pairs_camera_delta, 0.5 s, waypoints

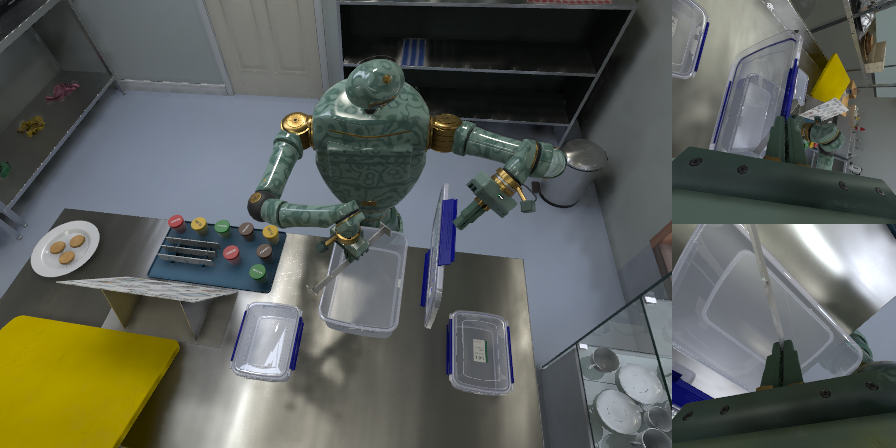R 43 101 1178, 7 58 82, -69 -56 46, 2. L 297 -2 929, -64 68 36, -75 -47 -46, 2. Base. Camera 1204, -7 -57 -82

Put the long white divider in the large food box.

R: position x=+43 y=+19 z=-2 rotation rx=-0.1 ry=-4.1 rz=-5.7 grip=-2 | L: position x=+0 y=-1 z=+0 rotation rx=-0.4 ry=+0.0 rz=+0.0 grip=-2 | base forward=+0 left=+0 turn_left=+0.0
